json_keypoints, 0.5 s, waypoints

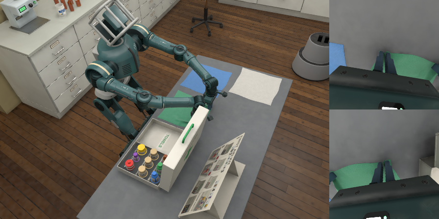R 618 -89 14, 0 1 -100, -4 -100 -1, 8. L 624 80 14, 0 0 -100, -2 -100 0, 7. Base. Camera 1033 -1070 1343, -37 56 -74, 88 48 -8
{"right": {"points": [618.0, -90.1, 133.7, 618.1, -74.8, 13.8, 617.0, -102.9, 13.5]}, "left": {"points": [623.9, 79.8, 133.6, 623.4, 65.9, 13.6, 624.0, 93.3, 13.6]}, "base": [0.0, 0.0, 0.000]}

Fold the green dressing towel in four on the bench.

{"right": {"points": [618.1, -86.5, 129.6, 617.9, -71.3, 9.8, 616.9, -98.8, 9.4]}, "left": {"points": [623.3, 75.8, 130.6, 623.2, 61.8, 10.7, 623.7, 89.2, 10.6]}, "base": [-0.4, 0.3, 0.000]}
